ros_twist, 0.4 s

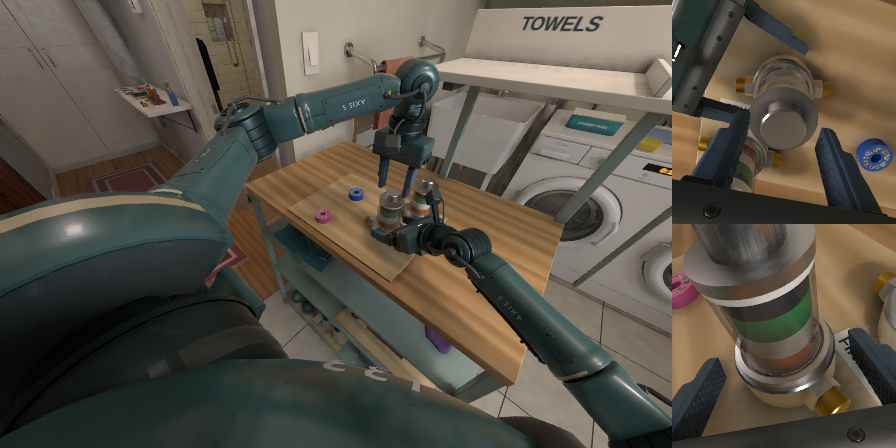R 506 235 40, 29 83 -48, 95 -33 1, 96. L 510 252 154, 0 0 -100, -1 100 0, 52. Base. Camera 91 56 442, 55 49 -68, 67 -74 0

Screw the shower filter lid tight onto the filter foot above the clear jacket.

right_twist: {linear: {x: -0.045, y: -0.130, z: 0.103}, angular: {x: 0.00, y: 0.00, z: -0.01}}
right_gripper: {position: 0.110}
left_twist: {linear: {x: -0.037, y: 0.022, z: 0.072}, angular: {x: 0.00, y: 0.00, z: 0.00}}
left_gripper: {position: 0.092}
cmd_vel: {linear: {x: 0.000, y: 0.000}, angular: {z: 0.000}}
